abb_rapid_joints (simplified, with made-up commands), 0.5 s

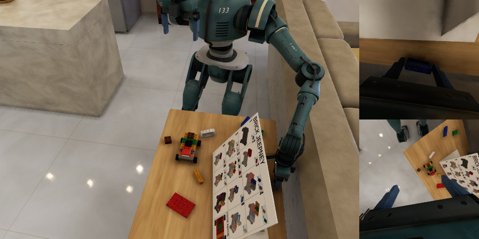R joints 136 6 -105 72 -44 97 -117, 416 15 505, 0 0 -100, 0 100 0, 110. L joints 61 54 -79 54 83 -70 103, 507 487 33, 0 0 -100, -97 -23 0, 71. Torso joints 386. Base. Camera 1168 451 929, -61 -37 -70, -49 87 -3
T_ROB_R: MoveAbsJ [136.3,5.9,-104.8,71.8,-43.8,97.1,-117.3], v10, fine, tool0;
T_ROB_R: g_MoveTo 110.0;
T_ROB_L: MoveAbsJ [60.7,53.8,-78.7,54.3,83.5,-69.6,103.0], v10, fine, tool0;
T_ROB_L: g_MoveTo 71.5;
Set_torso [385.9];
Set_base [0.0,0.0,0.0];

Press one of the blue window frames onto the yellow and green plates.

T_ROB_L: MoveAbsJ [60.4,53.5,-78.7,53.9,83.4,-69.2,102.8], v10, fine, tool0;
T_ROB_L: g_MoveTo 31.5;
Set_base [0.2,0.1,0.0];
